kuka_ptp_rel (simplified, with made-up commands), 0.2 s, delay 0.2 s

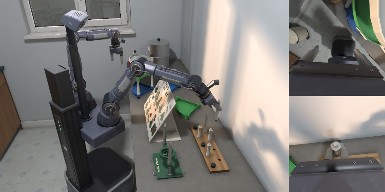R joints 43 20 -27 63 27 44 -39, 377 -771 225, 51 -45 -73, -66 -75 0, 17. L joints -22 13 0 87 -19 89 24, 415 162 258, 0 0 -100, 0 -100 0, 110. Torso joints 398. Base. Camera -685 -1272 936, 61 62 -49, 70 -71 -3

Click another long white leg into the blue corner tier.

R: PTP_REL {A1 -6.07, A2 -1.86, A3 0.42, A4 3.43, A5 -4.31, A6 -2.06, A7 3.37}
R: GRIP(0.3)
